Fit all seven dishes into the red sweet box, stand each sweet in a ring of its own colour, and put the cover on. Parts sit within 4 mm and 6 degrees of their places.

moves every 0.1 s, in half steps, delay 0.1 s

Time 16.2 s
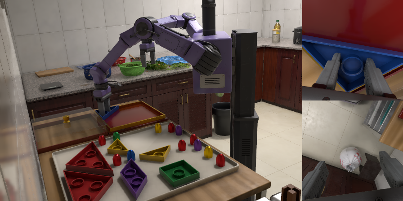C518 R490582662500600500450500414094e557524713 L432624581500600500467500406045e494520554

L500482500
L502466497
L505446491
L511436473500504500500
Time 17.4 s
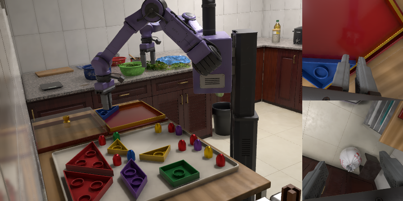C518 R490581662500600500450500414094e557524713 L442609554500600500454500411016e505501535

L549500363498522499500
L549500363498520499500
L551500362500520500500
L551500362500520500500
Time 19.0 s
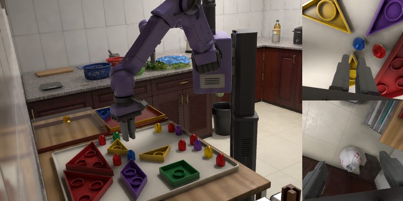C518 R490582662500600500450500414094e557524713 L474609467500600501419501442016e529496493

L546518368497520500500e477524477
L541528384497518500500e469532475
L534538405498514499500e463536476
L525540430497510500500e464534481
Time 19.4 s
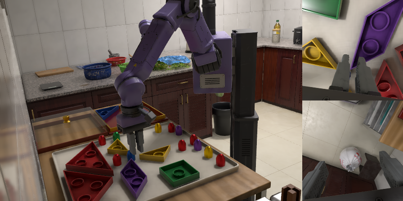C518 R490581662500600500450500414094e557524713 L482611446500600501413501451016e527500489

L515536456e469528488
L509526476497504500500e479518494
Le487510497
L501504496
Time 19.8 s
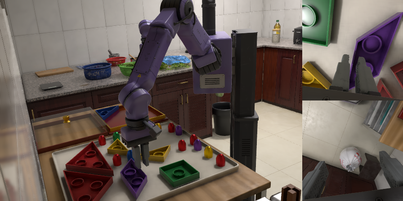C518 R490581662500600500450500414094e557524713 L485617437500600500411500455016e522505486

L501500498500500500500
hold
L500500500
hold
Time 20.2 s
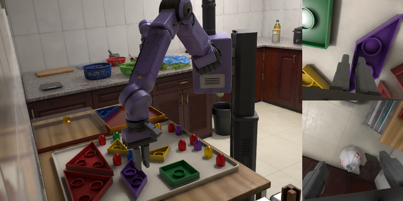C518 R490581662500600500450500414094e557524713 L485618437501600500410500456016e521505486

L497504500
L496508502
L496514502502500501500
L496520502
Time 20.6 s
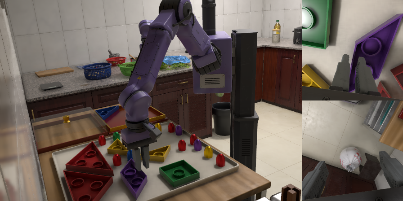C518 R490581662500600500450500414094e557524713 L485619437500600500410500455016e521505486

L499522502
L500520500
L500514500
L500510500
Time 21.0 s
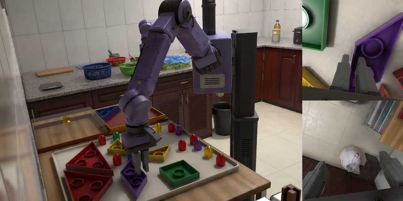C518 R490581662500600500450500414094e557524713 L485622437500600501410500455016e520507484

hold
hold
hold
L502500501500502500484
hold
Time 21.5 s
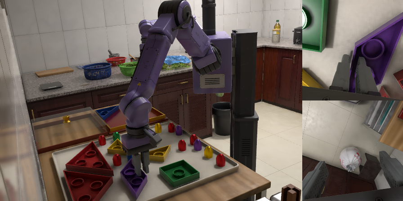C518 R490581662500600500450500414094e557524713 L484623437500600501410500455016e520508484

hold
L500500500500500500500
L500494500
L500482500
L500462500
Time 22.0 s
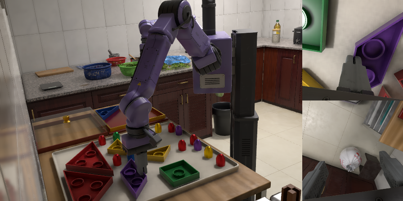C518 R490581662500600500450500414094e557524713 L485623437500600501410500456002e520508484

L500440500e505470532
L499426504e496464550
L495420516e489462563
L489430540e491460569
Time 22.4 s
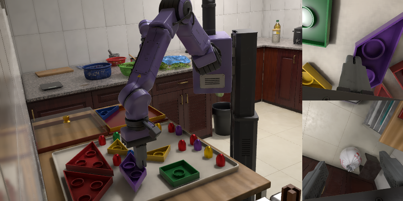C518 R490581662500600500450500414094e557524713 L485615437500600500410500456002e521504488

L480448571
L475468600
L469484623
L466492636
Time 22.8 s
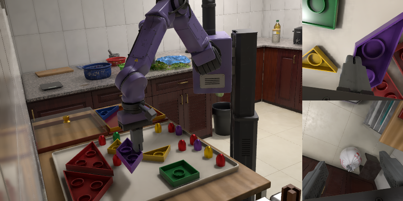C518 R490581662500600500450500414094e557524713 L482606446500600500410500456002e519498499

L464496642
L463498644e495480587
L463500644e495486590
L463500644
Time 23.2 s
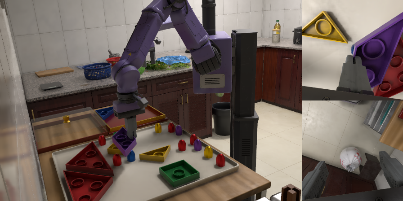C518 R490581662500600500450500414094e557524713 L476605468500600500410500456002e519493512

L463500644
L463500647
L463500647
L463500647e502502581
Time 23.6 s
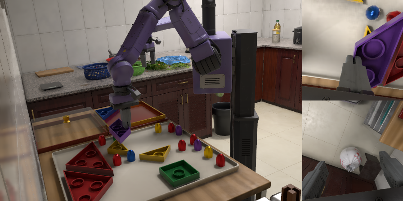C518 R490581662500600500450500414094e557524713 L469605491500600500410500456002e518492527

L462500645e503506577
L462500645e505508568
L462498645
L462498645
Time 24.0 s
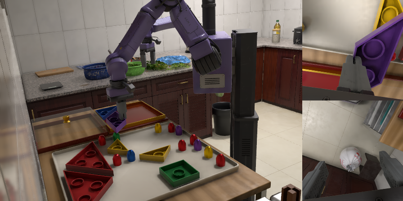C518 R490582662500600500450500414094e557524713 L463605513500600500410500456002e518492539

L462500645e499512543
L463506644e490512523
L462516638e477516513
L466528624e468522505
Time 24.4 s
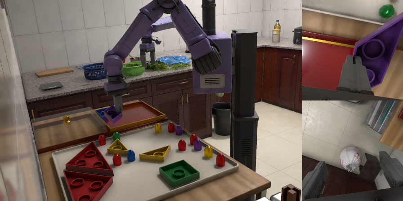C518 R490581662500600500450500414094e557524713 L457605536500600499410500456002e518495548

L471536605e462526506
L478540577e463526501
L486534550e468520498
L492526527e478514495
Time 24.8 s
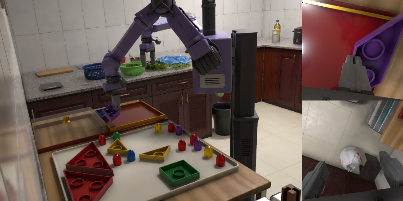C518 R490582662500600500450500414094e557524713 L452611554500600500410500456002e513498549

Le488506496
hold
hold
hold
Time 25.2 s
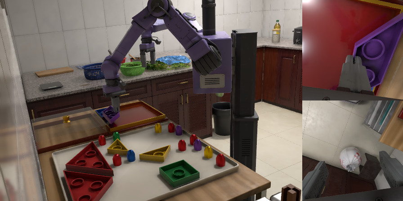C518 R490581662500600500450500414094e557524713 L451614557500600500410500456002e510500548

L501502498
L501506498500498500500
L502510497
L501512498
L501512498
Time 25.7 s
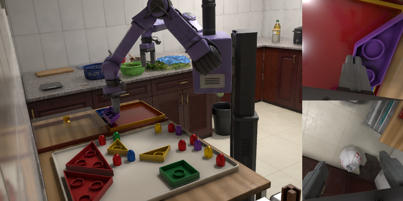C518 R490581662500600500450500414094e557524713 L451615557500600500411500455002e509501548

L500512500
L500512500
L500512500
L500512500
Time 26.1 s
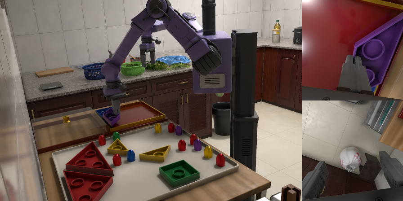C518 R490581662500600500450500414094e557524713 L451617557500600500411500455002e509501548

L498514499
L498514499
L497514498
L497512498
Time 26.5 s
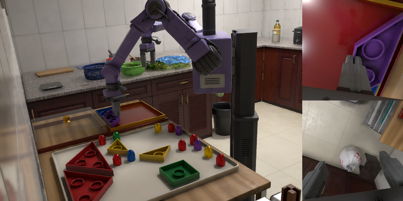C518 R490581662500600500450500414094e557524713 L451619557500600500411500455002e507503549

L497512498
L498510499
hold
hold
